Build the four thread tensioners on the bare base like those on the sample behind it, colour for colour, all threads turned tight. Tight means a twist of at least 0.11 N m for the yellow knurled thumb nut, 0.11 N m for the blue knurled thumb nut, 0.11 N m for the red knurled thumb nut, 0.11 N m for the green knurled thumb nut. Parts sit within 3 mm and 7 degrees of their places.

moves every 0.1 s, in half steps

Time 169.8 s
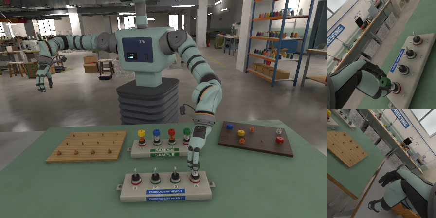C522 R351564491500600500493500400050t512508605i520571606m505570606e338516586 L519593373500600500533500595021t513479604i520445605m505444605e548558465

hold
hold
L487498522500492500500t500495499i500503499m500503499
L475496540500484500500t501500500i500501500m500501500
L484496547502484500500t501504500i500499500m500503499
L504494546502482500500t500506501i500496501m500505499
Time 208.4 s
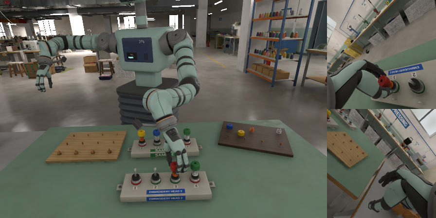C522 R351564491500600500493500400050t512508605i520571606m505570606e338515586 L505596373500600500440500580026t513481605i520442606m505442606e525560459

Lt500495500i500503500m500506500
L502498502500504500500t500497499i499505499m500502499
L500498502500508500500t501484495i498511496m500507496
L500498502500520500500t502475491i498515495m499511495
L500498502500548500500
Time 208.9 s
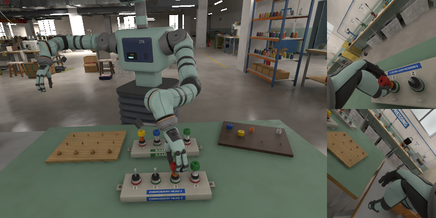C522 R351564491500600500493500400050t512508605i520571606m505570606e338515586 L505596373500600500447500585020t514478604i520445606m505446605e527560460

L503498504500572500500t502475491i498515495m500511496
L502496502500580502500t500472489i497517494m500512495
L500496502500580502500t498470487i496520492m500512494
L498496502500580500500t496469486m500512494
L498496502500582500500t495469486i498521492
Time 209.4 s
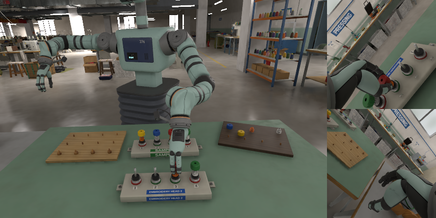C522 R351564491500600500493500400050t512508605i520571606m505570606e338515586 L505596373500600500508500600018t520476604i519444606m503448604e542559462

L499496504500582502500t493470486i499522492m501511495
L499496504500582500500
L499496504500582500500t492470486i496521492
L503496504498570500500
L503496504498540500500t488471487m501513494
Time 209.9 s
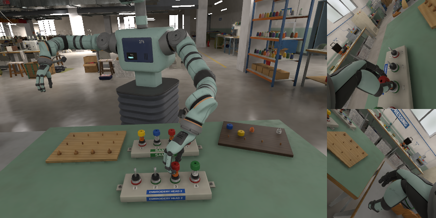C522 R351564491500600500493500400050t512508605i520571606m505570606e338515586 L505596373500600500577500563015t524474603i521446606m503447604e540552457

hold
Lt486472487i497516494m501514493
hold
Lt493482493i498509497m501510496
L508494501t498497499i500502499m500502499
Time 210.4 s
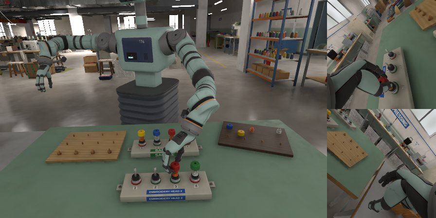C522 R351564491500600500493500400050t512508605i520571606m505570606e338515586 L504596373499600500581501559014t522474603i521448605m504446605e539551457

Lt500501500i500499500m499500500
L506492501t499502500i500499500m499499500
L506488501t498502500m500499500
L504480501t498502500i499499500m500498500
L511470509502498500500t496507500i499494499m501493499
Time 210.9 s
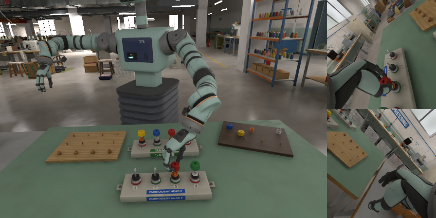C522 R351564491500600500493500400050t512508605i520571606m505570606e338515586 L505593373500600500581500559023t522478604i521442606m503443605e539550456

L533458522502494500500t492513501i500488499m501488500
L557460537500490500500t493510501i499489498m501489500
L579476550500488500500t495506501i499493499m502495500
L590492559500486500500t497502500i499499500m501500500
L593498560500486500500i500502501
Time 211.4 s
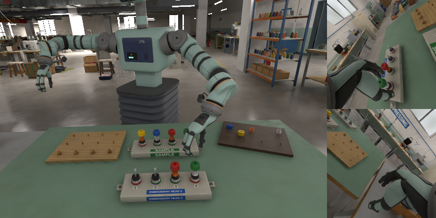C522 R351564491500600500493500400050t512508605i520571606m505570606e338515586 L524587385500600499574500567045t514489605i520431605m505432605e559553467

L592498558502488500500
L590498559502488500500t499500500
L590498559502488500500
L592498558502486500500
L592498558500486500500
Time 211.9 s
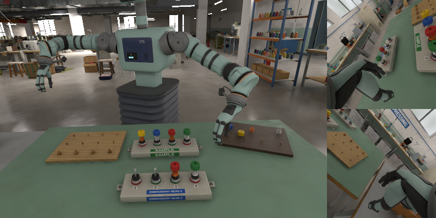C522 R351564491500600500493500400050t512508605i520571606m505570606e338516586 L549587401500600500565500576044t513489605i520433606m505433605e578551486

L593498560500488500500
L590498559502488500500e535494566
L590498559502486500500e529496565
L590498559502486500500e527494565
L590498559500488500500
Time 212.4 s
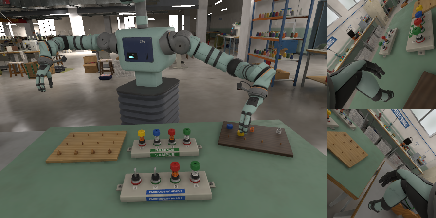C522 R351564491500600500493500400050t512508605i520571606m505570606e338516586 L574587416499600500555500583044t513489605i520433606m505433605e588549505

L590498559500488498500
L590498559502486498500
L590500559502486500500
L590502557500488500500
L590510557500488498500
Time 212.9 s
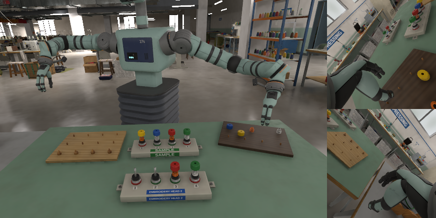C522 R351564491500600500493500400050t512508605i520571606m505570606e338516586 L599588432499600500545501589044t513489605i520433606m505433605e592548520

L588522555502486498500
L582536554502486500500
L577548550500488500500
L566554544500488498500
L549546534502490498500
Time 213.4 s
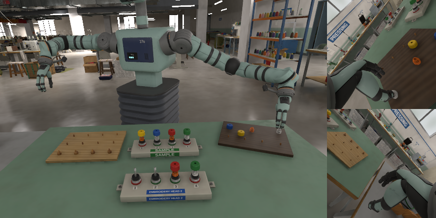C522 R351564491500600500493500400050t512508605i520571606m505570606e338516586 L619598444499600500535501594044t513489605i520433606m505433605e590552526

L531532520502494498500
L513514508
hold
hold
hold
hold
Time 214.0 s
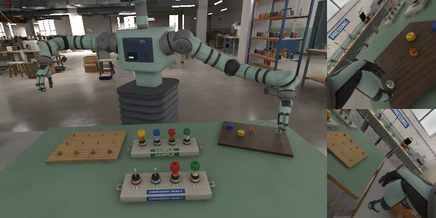C522 R351564491500600500493500400050t512508605i520571606m505570606e338516586 L623603447500600500533500595044t513489605i520433606m505433605e590553526

hold
hold
L498496500
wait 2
L500508500t500498500i500502500m500502500
L500520500t500495500i500505500m500505500
L498524500i500505500m500505500
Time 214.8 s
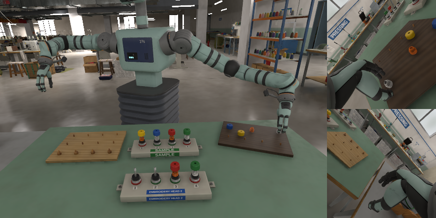C522 R351564491500600500493500400050t512508605i520571606m505570606e338516586 L623605447500600500533500595040t513487605i520435606m505435605e589554525

L498520500t500496500i500506500m500505500
L500510500t500496500i500506500m500505500
L500504502t500496500i500506500m500505500
Lt500496500i500506500m500505500
Lt500496500i500507500m500505500
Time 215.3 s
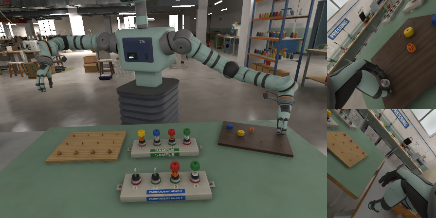C522 R351564491500600500493500400050t512508605i520571606m505570606e338516586 L622609446500600500533500595026t513481605i520442606m505443605e588556524

Lt499496500i500508499m500505500
Lt499495500i499509499m500505500
Lt500495500i499508499m500505500
Lt500495500i499507500m500505500
Lt500497500i500507500
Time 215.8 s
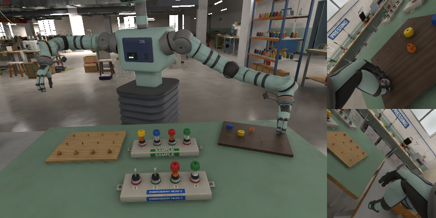C522 R351564491500600500493500400050t512508605i520571606m505570606e338516586 L622608446500600500533500595014t513475605i520449607m505450606e588556524

Lt500500499i500507499m500500499
Lt500494498i499505498m500503498
L501496504t501488497i498506497m500505498
L501490504t502485496i498508497m500507498
L500478502
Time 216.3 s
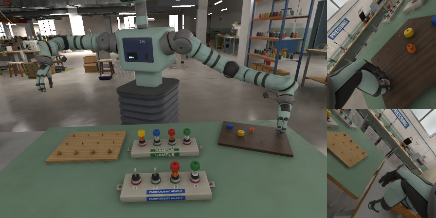C522 R351564491500600500493500400050t512508605i520571606m505570606e338516586 L622608447500600500533500595011t512474604i520451606m505451606e588555524

L496466499m500506497
L478442487i498507497
L457424477
L437426468e511476511
L426436459e508482499
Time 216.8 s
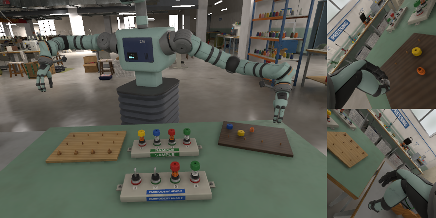C522 R351564491500600500493500400050t512508605i520571606m505570606e338516586 L612591441501600501532499595010t512474604i521451606m505451605e592549528

L417456454
L409474452
L407488450
L406494448
L406496448
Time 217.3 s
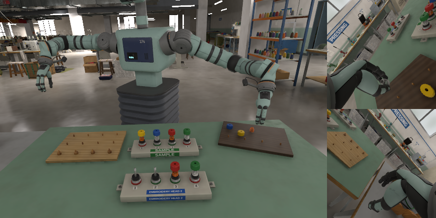C522 R351564491500600500493500400050t512508605i520571606m505570606e338516586 L587587427501600501532499595010t512474604i521451606m505451605e592547521

L407498450
L407498450e487510447
L407496450
L407496450
L407496450
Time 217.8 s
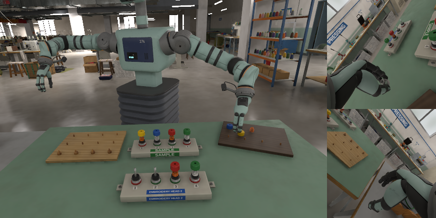C522 R351564491500600500493500400050t512508605i520571606m505570606e338516586 L561587412501600501532499595010t512474604i521451606m505451605e589548506

L407496450
L407496450e460518427
L407498450
L407496450
L409496450
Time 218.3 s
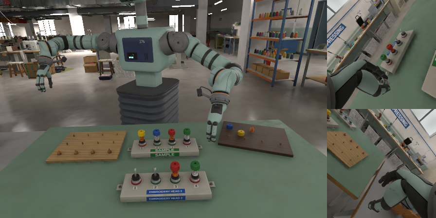C522 R351564491500600500493500400050t512508605i520571606m505570606e338516586 L535587398501600501532499595010t512474604i521451606m505451605e578552486

L409498450
L407496452
L407496452
L407498450
L407498450
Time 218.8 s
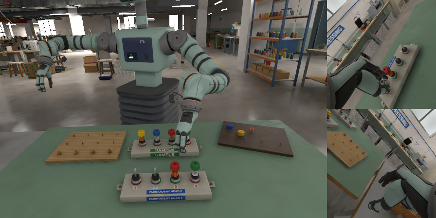C522 R351564491500600500493500400050t512508605i520571606m505570606e338516586 L512587385501600501532499595010t512474604i521451606m505451605e558555468

L409504452
L413512453
L429516463
L450516476t503487496
L477510491
